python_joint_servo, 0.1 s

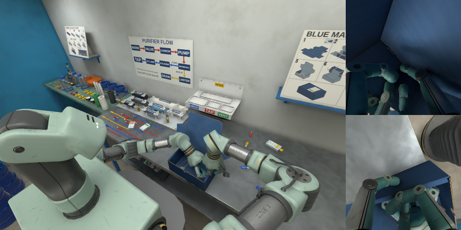R joints 82 29 -97 105 -132 97 107, 479 -107 69, 6 0 -100, -51 86 -3, 18, tips 0 -18 141, -18 -11 95, -8 9 146. L joints 47 16 -60 80 -111 72 97, 484 -93 24, -11 -79 -60, 19 58 -79, 10, tips 0 0 147, 17 -9 109, -17 -9 108. Torso joints 395. Base. Camera 22 -254 784, 63 50 -59, 57 -82 -8
right.servo_j([1.439, 0.505, -1.687, 1.832, -2.308, 1.698, 1.874])
right.gripper.move(0.018)
right.move_thumb(0.000, -0.018, 0.141)
right.move_index(-0.018, -0.011, 0.095)
right.move_middle(-0.008, 0.009, 0.146)
left.servo_j([0.819, 0.286, -1.045, 1.400, -1.934, 1.248, 1.692])
left.gripper.move(0.010)
left.move_thumb(0.000, 0.000, 0.147)
left.move_index(0.017, -0.009, 0.109)
left.move_middle(-0.017, -0.009, 0.108)
torso.move(0.395)
base.move(0.000, 0.000, 0.000)

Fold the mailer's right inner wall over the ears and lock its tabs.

right.servo_j([1.433, 0.492, -1.694, 1.822, -2.311, 1.696, 1.873])
right.gripper.move(0.015)
right.move_thumb(0.000, -0.018, 0.142)
right.move_index(-0.017, -0.003, 0.106)
right.move_middle(-0.008, 0.008, 0.146)
left.servo_j([0.806, 0.278, -1.028, 1.395, -1.906, 1.237, 1.665])
left.gripper.move(0.025)
left.move_thumb(0.000, -0.023, 0.128)
left.move_middle(-0.016, -0.009, 0.108)
